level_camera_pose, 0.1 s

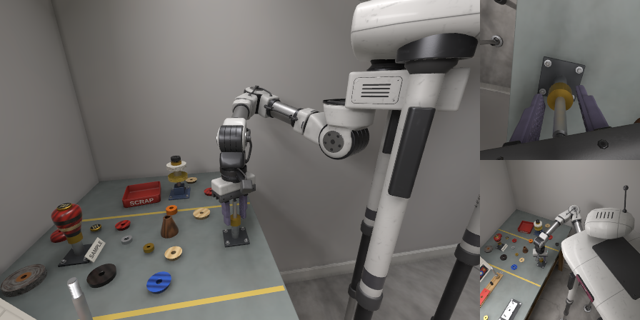R -21 349 512, 0 100 0, -82 0 -57, 42. Base. Camera 421, -1 33 94, 100 2 0
R495587378500600500418500443042 B500500500

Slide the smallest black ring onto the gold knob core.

R495580378500600500418500443042
